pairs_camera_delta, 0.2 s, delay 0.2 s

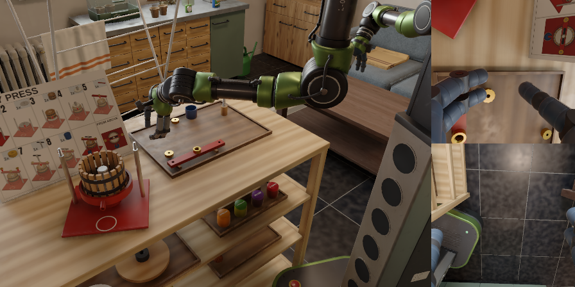R 560 -290 1434, -3 80 60, 71 -41 57, 126, tips 0 -75 146, 12 74 147, -12 74 147. L -197 -44 1078, -35 69 63, -55 -70 46, 32, tips 0 25 145, 12 -24 146, -12 -25 146. Base. Camera 718, 0 -83 -56

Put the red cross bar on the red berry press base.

R: position x=+0 y=+0 z=+0 rotation rx=+0.0 ry=+0.0 rz=+0.0 | L: position x=+110 y=+15 z=+62 rotation rx=-1.2 ry=+14.1 rz=-17.1 thumb thumb_x=+0 thumb_y=+0 thumb_z=+0 index index_x=+0 index_y=-1 index_z=+0 middle middle_x=+0 middle_y=+0 middle_z=+0 | base forward=+0 left=+0 turn_left=+0.0
